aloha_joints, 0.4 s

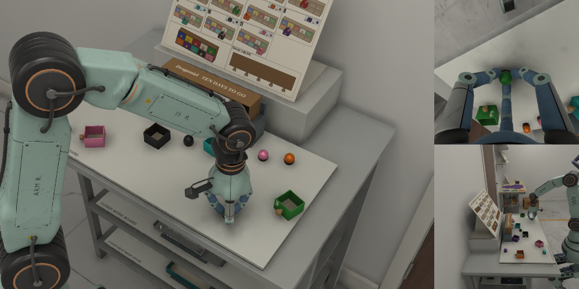R joints 31 -2 118 9 52 -75, 336 -181 831, 1 -1 -100, 77 64 0, 21, tips 0 -20 146, 14 8 146, -16 9 146. Torso joints 60. Base. Camera -250 -589 1732, 57 43 -70, 63 -78 3
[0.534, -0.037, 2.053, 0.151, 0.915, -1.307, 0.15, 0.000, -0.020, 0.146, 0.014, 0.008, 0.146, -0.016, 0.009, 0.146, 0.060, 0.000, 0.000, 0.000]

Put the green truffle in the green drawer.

[0.547, -0.046, 1.984, 0.146, 0.995, -1.321, 0.04, 0.000, -0.012, 0.143, 0.006, 0.003, 0.141, -0.007, 0.004, 0.141, 0.060, 0.000, 0.000, 0.000]
